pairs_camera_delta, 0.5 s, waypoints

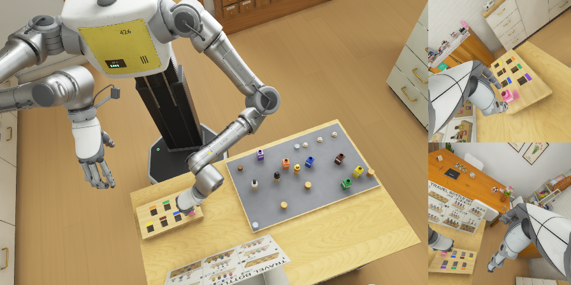R -279 56 833, 13 49 86, 5 86 -50, 104, tips 9 -10 133, 25 112 135, 7 113 135, -11 113 131. L -91 251 1210, 14 50 86, 93 -36 6, 22, tips 14 -24 134, 16 -78 135, 7 -46 75, -11 -45 66. Base. Camera 1253, -13 -50 -86

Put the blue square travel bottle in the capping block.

R: position x=+1 y=-1 z=+0 | L: position x=+167 y=-79 z=-3 rotation rx=-1.3 ry=-5.4 rz=-9.0 grip=-1 thumb thumb_x=+0 thumb_y=-1 thumb_z=+0 index index_x=+0 index_y=+0 index_z=+0 middle middle_x=+0 middle_y=-1 middle_z=+5 ring ring_x=+0 ring_y=+1 ring_z=+6 | base forward=+0 left=+0 turn_left=+0.0
